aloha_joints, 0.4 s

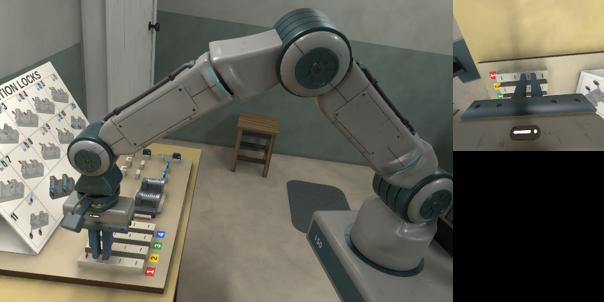R joints -6 46 -15 85 14 50 -91, 646 -38 886, 0 0 -100, 98 -21 0, 9. Torso joints 519. Base. Camera 572 464 1390, -23 -85 -47, -97 19 14
[-0.106, 0.811, -0.262, 1.484, 0.241, 0.881, -1.587, 0.08, 0.519, 0.000, 0.000, 0.000]

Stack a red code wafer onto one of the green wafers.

[-0.104, 0.819, -0.259, 1.488, 0.242, 0.870, -1.588, 0.09, 0.519, 0.000, 0.000, 0.000]
